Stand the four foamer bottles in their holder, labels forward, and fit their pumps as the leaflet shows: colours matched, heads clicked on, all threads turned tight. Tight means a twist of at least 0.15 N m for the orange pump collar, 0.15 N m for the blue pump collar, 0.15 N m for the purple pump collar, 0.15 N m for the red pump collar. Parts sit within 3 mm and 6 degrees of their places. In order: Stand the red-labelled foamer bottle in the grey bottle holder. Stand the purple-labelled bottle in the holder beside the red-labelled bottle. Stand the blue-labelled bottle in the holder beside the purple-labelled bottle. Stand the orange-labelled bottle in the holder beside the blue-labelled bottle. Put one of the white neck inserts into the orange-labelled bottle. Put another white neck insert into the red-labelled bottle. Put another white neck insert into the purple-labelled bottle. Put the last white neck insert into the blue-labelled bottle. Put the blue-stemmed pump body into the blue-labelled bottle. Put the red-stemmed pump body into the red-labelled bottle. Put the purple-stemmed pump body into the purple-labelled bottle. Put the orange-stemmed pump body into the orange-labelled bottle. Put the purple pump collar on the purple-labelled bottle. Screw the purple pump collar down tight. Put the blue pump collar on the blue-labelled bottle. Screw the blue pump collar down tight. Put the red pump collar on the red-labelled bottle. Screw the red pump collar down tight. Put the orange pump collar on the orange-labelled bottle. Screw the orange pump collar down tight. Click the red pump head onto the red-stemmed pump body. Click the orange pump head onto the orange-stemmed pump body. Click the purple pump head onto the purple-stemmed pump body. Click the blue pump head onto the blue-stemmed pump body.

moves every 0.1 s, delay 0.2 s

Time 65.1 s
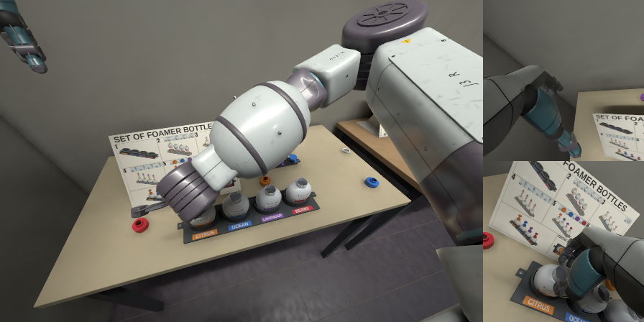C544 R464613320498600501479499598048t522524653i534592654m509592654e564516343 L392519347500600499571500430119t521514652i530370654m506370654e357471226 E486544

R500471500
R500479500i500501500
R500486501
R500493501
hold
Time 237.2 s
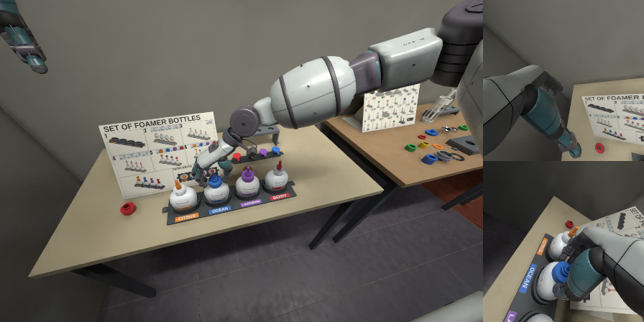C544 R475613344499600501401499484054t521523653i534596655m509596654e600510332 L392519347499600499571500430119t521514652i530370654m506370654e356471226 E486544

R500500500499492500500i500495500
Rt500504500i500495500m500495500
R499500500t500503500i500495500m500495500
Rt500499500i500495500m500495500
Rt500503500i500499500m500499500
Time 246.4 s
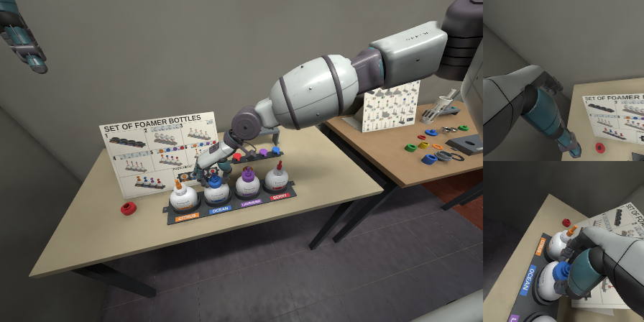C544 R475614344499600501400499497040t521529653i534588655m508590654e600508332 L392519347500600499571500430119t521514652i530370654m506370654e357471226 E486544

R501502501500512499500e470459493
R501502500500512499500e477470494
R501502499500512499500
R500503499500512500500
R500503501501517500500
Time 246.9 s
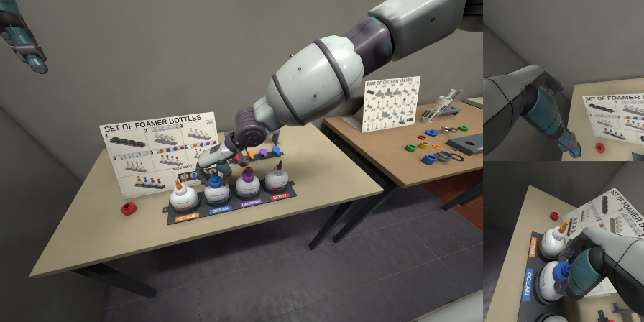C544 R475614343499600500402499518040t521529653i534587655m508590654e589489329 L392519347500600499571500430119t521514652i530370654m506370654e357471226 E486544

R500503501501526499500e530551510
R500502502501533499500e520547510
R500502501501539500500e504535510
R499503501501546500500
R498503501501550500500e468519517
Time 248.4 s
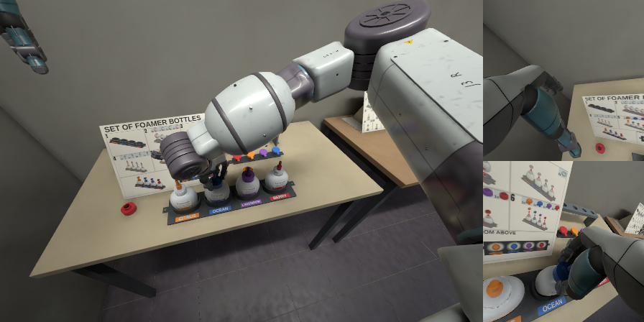C544 R474615344498600500548501588039t519529653i534587654m509590654e565516343 L392519347499600499571500430119t521514652i530370654m506370654e357471226 E486544

R500502500499518498500
R501502499500511499500t511523495
hold
hold
Rt512523495
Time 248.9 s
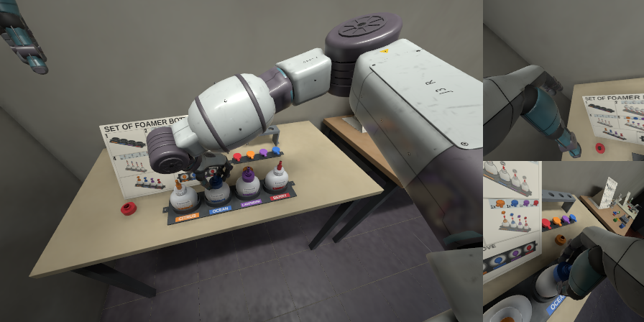C544 R474615344499600500574501567039t517529653i534587654m509591654e557520344 L392519347500600499571500430119t521514652i530370654m506370654e357471226 E486544

hold
Rt511520495i498491498m499490497
Rt510516497i498492499m499492498
Rt509513498i498494499m500494499
R501501501t508511498i499494499m500495499
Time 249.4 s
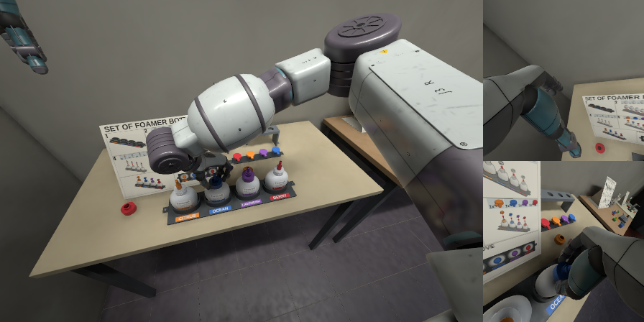C544 R474615344499600500574501567040t520529653i534587654m509590654e557520344 L392519347500600499571500430119t521514652i530370654m506370654e357471226 E486544

R501501500499499500500t507509499i499495499
R500501500499493500500t506508499i499496499m500496499
R500501500499487500500t505507499e506492500
R500501500500485500500
R500501499500487500500t503507499i499496500m500497500
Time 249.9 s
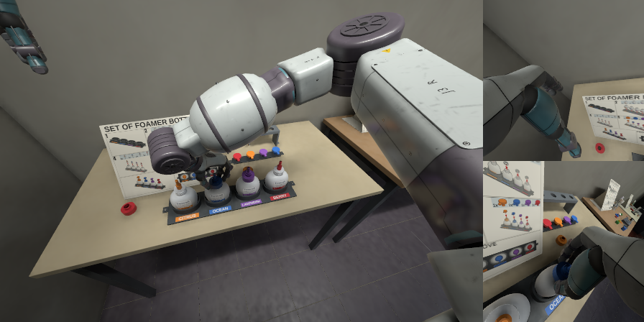C544 R474615344499600499569501572041t522528653i534588654m509590654e558519344 L392519347500600499571500430119t521514652i530370654m506370654e357471226 E486544

R499501499500492500500t501506499m500498500
R500501500t500506499
Rt499506499
hold
Ri500496499
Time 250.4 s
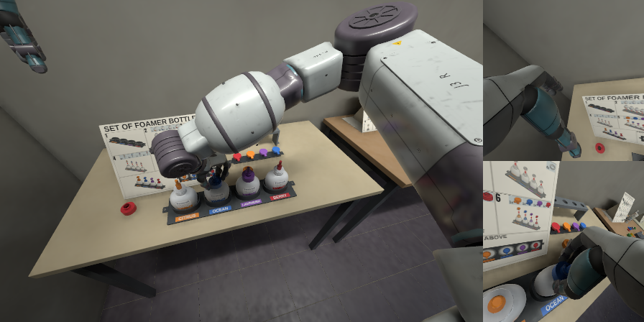C544 R474615344499600500557500582041t524528653i533589655m509590654e560516343 L392519347500600499571500430119t521514652i530370654m506370654e357471226 E486544

R500501500499499500500t499506499
R500501500499497500500
R500501500500497500500
R500501500500498500500
hold
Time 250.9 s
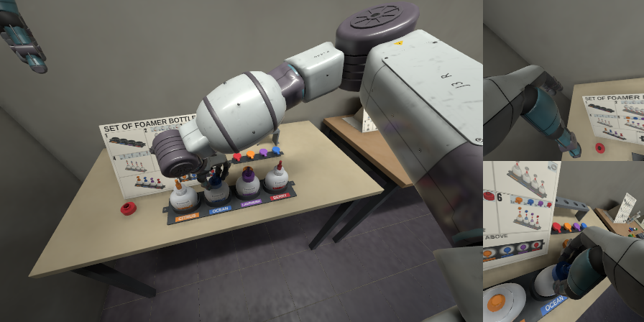C544 R474615344499600499556501583041t523528653i534589655m509590654e561516343 L392519347500600499571500430119t521514652i530370654m506370654e357471226 E486544

hold
Rt499504500i499498500m500499500 L497503497
R500500500t500501500i500499500 L493506493500499500500
Rt501500500i500501500m500501500 L485511485500497500500
Rt500499500 L478516479500496500500
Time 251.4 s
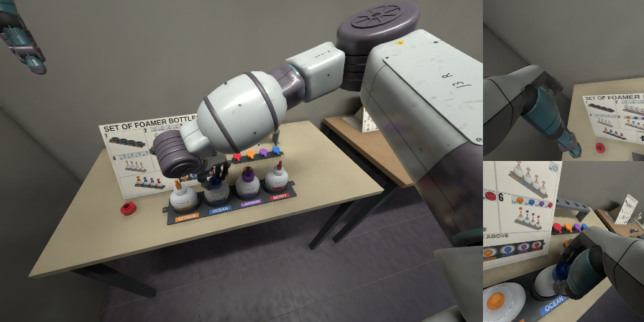C544 R474615344499600499555501584042t523527653i534589655m509590654e561516343 L391520346499600499571500430119t521514652i530370654m506370654e356471225 E486544

Ri500501500m500501500 L472521472500495500500
R500499500t500501500 L468523469500494500500
R500495500t500499500i500502500m500502500 L467524467500494500500
R500490500t500494500i500506500m500506500 L467525467500494500500
R499480500t499489500i500509500m500509500 L468525467499494500500e480536470
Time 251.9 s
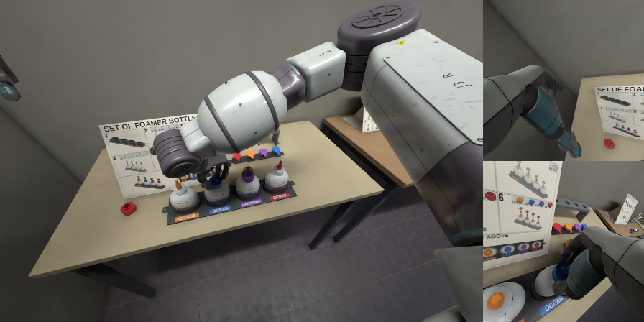C544 R474614344499600499555501584045t523526654i534590655m509591654e562516343 L379529334500600500577500436119t521514652i530370654m506370654e349480214 E486544

R499471499500499499500t499489500i500510500m500510500 L469524468499494500500
R495467499500496499500m500506500e502477494 L471523471499495501500
R489470498500492500500t499497500 L475520475500496501500
R480478497500485500500 L482514482500497500500
R472488496500479500500 L489509489499498500500
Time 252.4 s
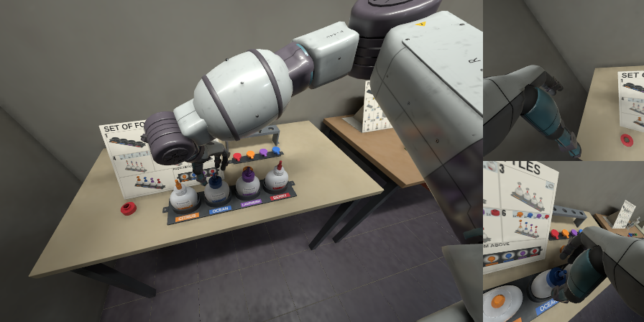C544 R473602343500600499552501586067t522514654i534601655m509602654e563510342 L363541318499600500583501444119t521514652i530370654m506370654e339498198 E486544

R465495496500474500500e488495499 L495504496
R462499496500472500500e488498500
R460500495500471501500e489499500
R460501494499470501500e490501500
R460501494500470501500e492503501
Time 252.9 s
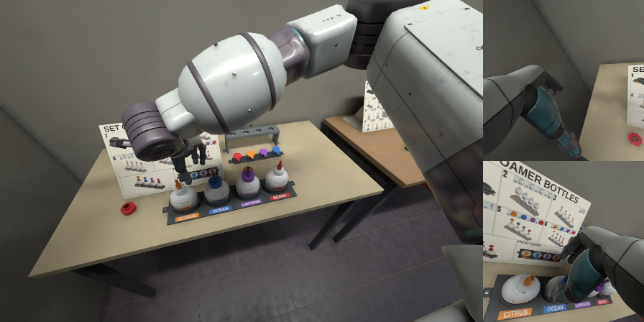C544 R457597341501600500514500599068t521514654i534602655m509602654e559505340 L359544314500600500584500446119t521514652i530370654m506370654e337505193 E486544

R460503494500470501500e493506502
R460507494500470502500e494509503 L500500500
R460511494499471502500e493513504
R461516495499471502500e490516504
R460520495500470502500e487518504
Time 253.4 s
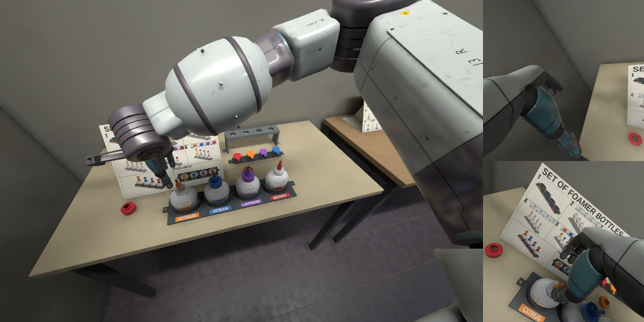C544 R437599338501600500462500593068t521514654i534602655m509602654e553507341 L359544314499600500584500446119t521514652i530370654m506370654e337505193 E486544

R460520495500470502500
R460521494499470501500
R460521494499471501500e479518502
R460521494499471502500e477517501
R460521494499470502500e472515499
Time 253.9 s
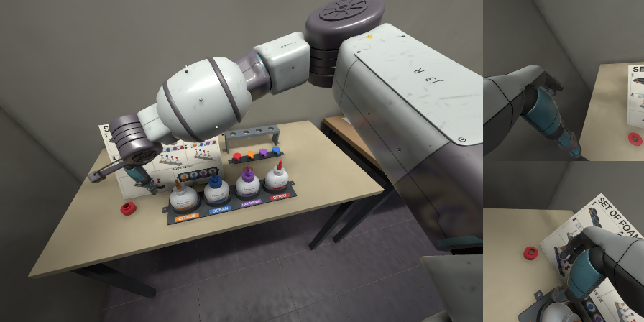C544 R416608335501600500421501561068t521514654i534602655m509602654e545514342 L359544314499600500584500446119t521514652i530370654m506370654e337505193 E486544

R461523494499470501500e470515498
R461522495500472502500
R463523495500474502500
R471524496499479502500
R480523498499485501500
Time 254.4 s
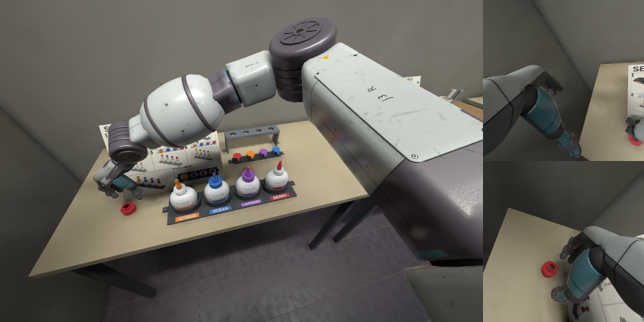C544 R397618333500600501401500516068t521514654i534602655m509602654e530521342 L359544314499600500584500446119t521514652i530370654m506370654e337505193 E486544

R489519499500492501500
R495514499500497501500e494511499
hold
hold
hold
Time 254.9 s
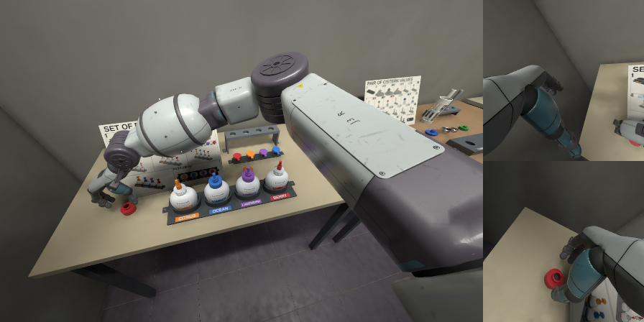C544 R389628332499600500400499497068t521514654i534602655m509602654e521534341 L359544314499600500584500446119t521514652i530370654m506370654e337505193 E486544

hold
R500504501t500502500i500498500m500498500
R500508501t500505500i500495500m500495500
R500515500t500501500i500499500m501500500
R500519500t500506500i500498500m500498500
R500520499t500501500i500499500m500499500
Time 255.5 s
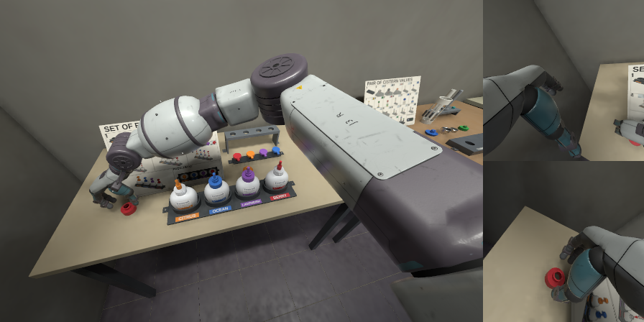C544 R389630332499600500400499497065t521516654i534600655m509601655e521535341 L359544314499600500584500446119t521514652i530370654m506370654e337505193 E486544

R500517500e496508499
R500511500t500506499i500495499m500495499
R500507500t500503500i500497500m500497500
R500503500t500504500i500495500m500495500
Rt500499500i500500501m500500501
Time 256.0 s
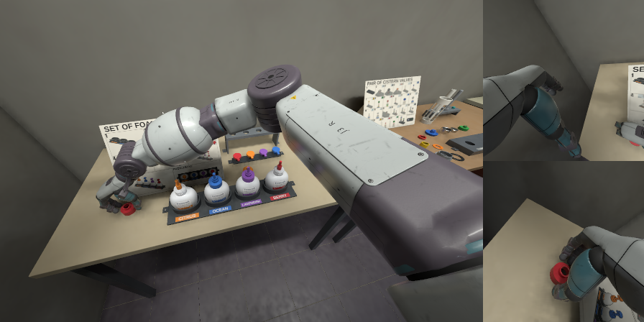C544 R389638332499600500400499497058t522519653i534597654m509598654e520540341 L359544314499600500584500446119t521514652i530370654m506370654e337505193 E486544

Rt500507499i500497500m500497500
Rt500501500i500499500m500499500
Rt500503500i500495500m500495500
Rt500503500i500495500m500495500
Ri500495500m500495500
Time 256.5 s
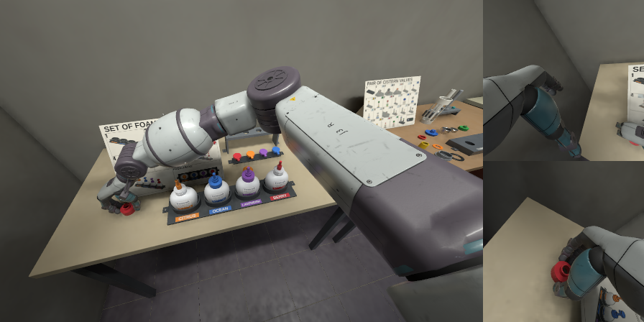C544 R389639332499600500400499497047t522526653i534593655m509593655e520541341 L359544314499600500584500446119t521514652i530370654m506370654e337505193 E486544

Rt500499500i500499500m500495500
Rt499500500i500499500m500499500
Rt500507499i499496499m500497499
Rt501516497i499492498m500495498
Rt502519496i499491498m500493497
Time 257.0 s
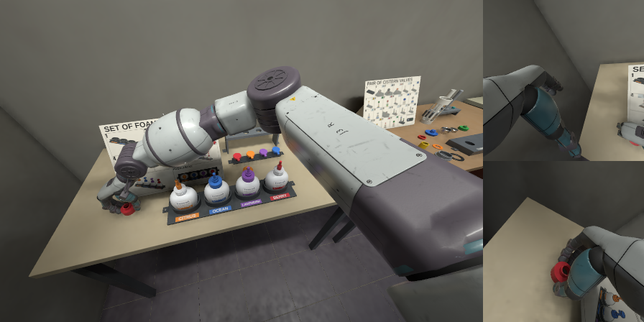C544 R389639332499600500400499497044t521524653i534589655m509588655e520541341 L359544314499600500584500446119t521514652i530370654m506370654e337505193 E486544

hold
Ri499491499m500492498
Ri499490498
Rt501517497
hold
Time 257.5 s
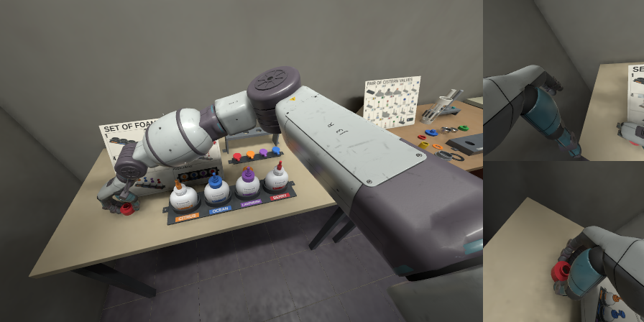C544 R389639332499600500400499497040t522528653i534588655m509588654e520541341 L359544314499600500584500446119t521514652i530370654m506370654e337505193 E486544

hold
R500496500
R502489500
R507479501500499500500
R514470502500498500500e516481504
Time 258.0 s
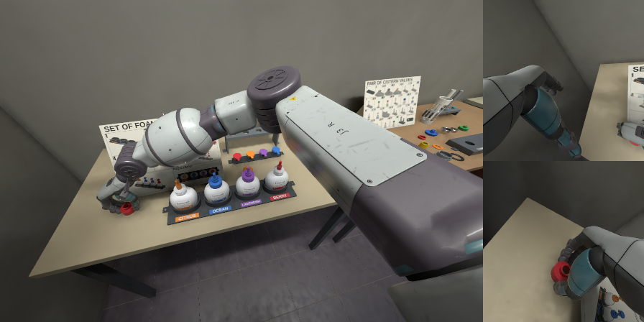C544 R389638332499600500400499497040t521527653i534587655m509587654e520540341 L359544314499600500584500446119t521514652i530370654m506370654e337505193 E486544

R523462505500496500500e527477506
R531457507500495500500e537478507
R538458508499494499500e544482507
R541457508499494499500
R542457509499494499500
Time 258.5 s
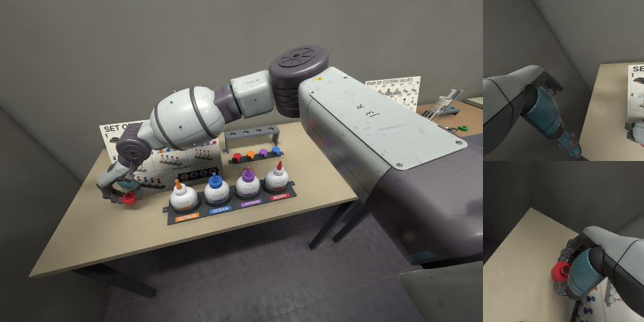C544 R399621334498600501400499491040t521527653i534587655m509587654e531531343 L359544314500600500584500446119t521514652i530370654m506370654e337505193 E486544

R542457508499494499500e547488502
R543459509499494499500e547489500
R544462509499493499500e546489498
R547469509499493499500
R550477510499492499500
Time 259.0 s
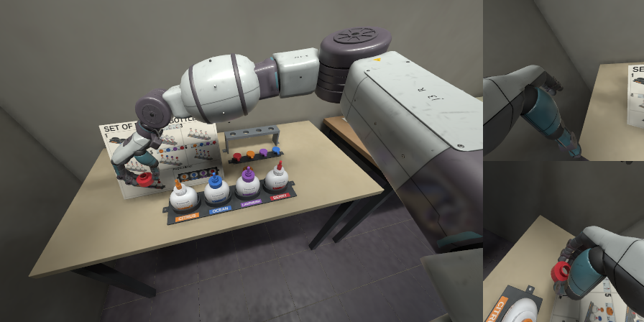C544 R421599338498600501402499481040t521527653i534587655m509587654e555524345 L359544314500600500584500446119t521514652i530370654m506370654e337505193 E486544

R555488511499492499500e552508494
R557495512499492499500e552510492
R559498512499491499500e551512490
R560501511499491499500e550514488
R559500512499491499500e548512486
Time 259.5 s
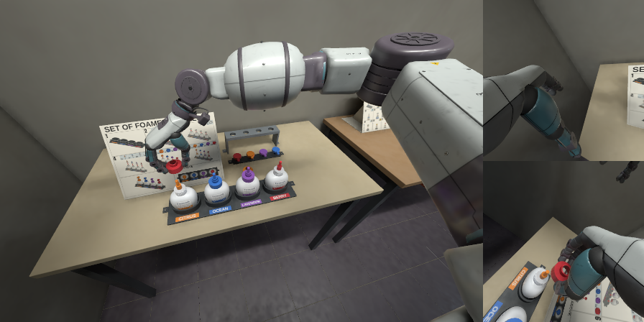C544 R447591343498600501405499468040t521527653i534587655m509587654e580525342 L359544314500600500584500446119t521514652i530370654m506370654e337505193 E486544

R559501512499491499500e546510484
R560501512499491499500e543512483
R560501512499491499500e542509481
R560502512499491498500e538508481
R559500512500491499500e536507480
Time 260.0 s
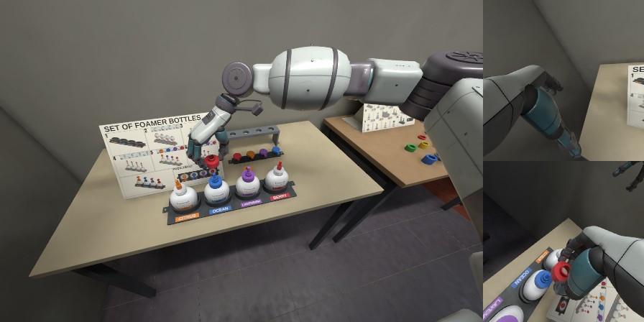C544 R477591348498600501411498453040t521527653i534587655m509587654e605531334 L359544314500600500584500446119t521514652i530370654m506370654e337505193 E486544

R560501512499491499500e535507479
R560501512499492499500t502518496e532505479
R560500512499492498500e531503478
R559501512500491498500e528504479
R557500512500491499500e525503480
